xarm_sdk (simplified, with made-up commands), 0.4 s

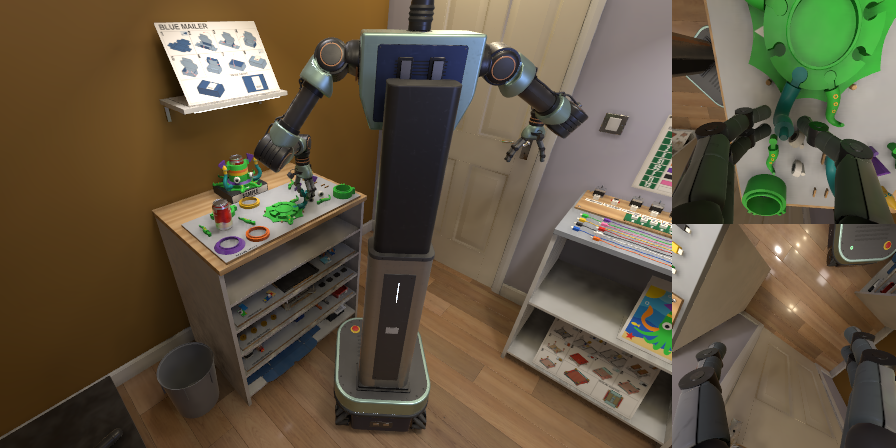R 424 -592 1078, 0 0 -100, 0 100 0, 126, tips 0 -75 146, 12 74 147, -12 74 147. L 289 366 934, -2 -3 -100, 67 74 -4, 28, tips 0 23 146, 12 -22 146, -12 -22 147. Base. Camera -1016 177 1625, 84 3 -54, 5 -100 1
right.set_servo_cartesian([424.2, -591.5, 1077.7, 179.9, -0.1, -180.0])
right.set_gripper_position(850)
right.move_thumb(0.0, -74.9, 145.6)
right.move_index(11.5, 73.6, 146.7)
right.move_middle(-11.5, 73.6, 146.7)
left.set_servo_cartesian([289.0, 365.5, 933.7, -177.9, 0.5, 138.1])
left.set_gripper_position(190)
left.move_thumb(0.0, 23.3, 145.7)
left.move_index(11.5, -22.1, 146.5)
left.move_middle(-11.5, -21.8, 146.7)
base.move(0.0, 0.0, 0.0)

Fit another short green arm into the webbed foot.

right.set_servo_cartesian([424.0, -591.2, 1078.0, 179.9, -0.1, -180.0])
left.set_servo_cartesian([312.2, 336.0, 960.8, -178.6, 0.1, 135.6])
left.set_gripper_position(191)
left.move_thumb(0.0, 23.0, 145.7)
left.move_index(11.5, -22.8, 146.4)
left.move_middle(-11.5, -21.6, 146.8)
